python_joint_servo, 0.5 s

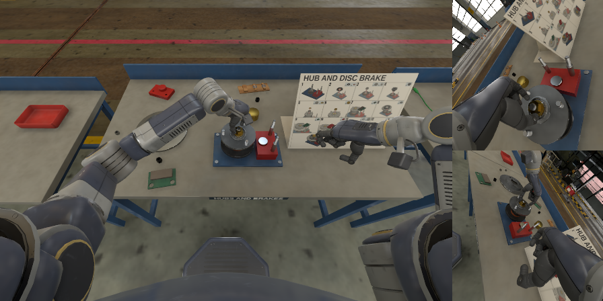R joints 89 54 -65 113 83 -91 -31, 380 -310 208, 1 1 -100, 70 71 1, 28, tips 17 17 107, 16 77 107, 6 43 74, -10 41 66, -21 40 59. L joints 14 58 -67 83 43 -70 18, 536 -46 142, 0 1 -100, -77 64 1, 22, tips 18 -20 125, 15 -70 125, 7 -43 74, -10 -40 65, -21 -39 60. Torso joints 626. Base. Head 0 57. Camera 102 -3 654, 54 0 -84, 0 -100 0
right.servo_j([1.557, 0.947, -1.142, 1.978, 1.451, -1.595, -0.542])
right.gripper.move(0.028)
right.move_thumb(0.017, 0.017, 0.107)
right.move_index(0.016, 0.077, 0.107)
right.move_middle(0.006, 0.043, 0.074)
right.move_ring(-0.010, 0.041, 0.066)
right.move_little(-0.021, 0.040, 0.059)
left.servo_j([0.248, 1.005, -1.170, 1.455, 0.745, -1.225, 0.308])
left.gripper.move(0.022)
left.move_thumb(0.018, -0.020, 0.125)
left.move_index(0.015, -0.070, 0.125)
left.move_middle(0.007, -0.043, 0.074)
left.move_ring(-0.010, -0.040, 0.065)
left.move_little(-0.021, -0.039, 0.060)
torso.move(0.626)
base.move(0.000, 0.000, 0.000)
head.move(0.002, 0.999)

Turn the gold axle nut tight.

right.servo_j([1.560, 0.945, -1.144, 1.978, 1.449, -1.595, -0.545])
right.move_thumb(0.017, 0.017, 0.106)
right.move_middle(0.006, 0.044, 0.073)
right.move_ring(-0.010, 0.040, 0.066)
right.move_little(-0.021, 0.040, 0.058)
left.servo_j([0.228, 0.983, -1.196, 1.523, 0.693, -1.251, 0.391])
left.gripper.move(0.018)
left.move_thumb(0.015, -0.024, 0.125)
left.move_index(0.015, -0.069, 0.125)
left.move_middle(0.006, -0.043, 0.074)
torso.move(0.627)
